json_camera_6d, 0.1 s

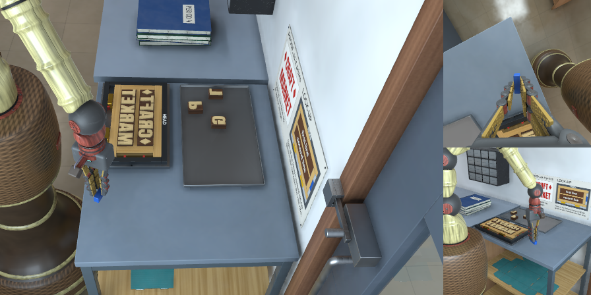R -332 110 1306, -9 64 76, -95 -29 13, 15. Base. Camera 1197, 9 -63 -77
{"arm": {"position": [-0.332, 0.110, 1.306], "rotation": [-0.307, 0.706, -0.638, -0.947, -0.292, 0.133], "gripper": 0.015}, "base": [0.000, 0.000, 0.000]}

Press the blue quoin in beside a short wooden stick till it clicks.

{"arm": {"position": [-0.315, 0.079, 1.334], "rotation": [-0.620, 0.563, -0.546, -0.779, -0.526, 0.342], "gripper": 0.007}, "base": [0.000, 0.000, 0.000]}
